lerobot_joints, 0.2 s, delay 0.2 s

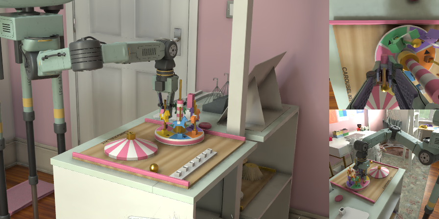R joints 16 103 -89 113 -78 85 -6, 562 304 853, 0 1 -100, 98 22 0, 13. Torso joints 617. Base. Camera 1714 -915 1364, -66 70 -28, 72 69 1
{"j1.pos": 15.6, "j2.pos": 103.2, "j3.pos": -89.1, "j4.pos": 113.2, "j5.pos": -77.6, "j6.pos": 84.8, "j7.pos": -5.5, "grip.pos": 11, "t1.pos": 616.6, "forward.pos": 0.0, "left.pos": 0.0, "turn_left.pos": 0.0}

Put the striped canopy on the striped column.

{"j1.pos": 15.7, "j2.pos": 103.7, "j3.pos": -88.4, "j4.pos": 113.1, "j5.pos": -77.0, "j6.pos": 85.3, "j7.pos": -5.7, "grip.pos": 25, "t1.pos": 616.6, "forward.pos": -0.2, "left.pos": 0.1, "turn_left.pos": 0.0}
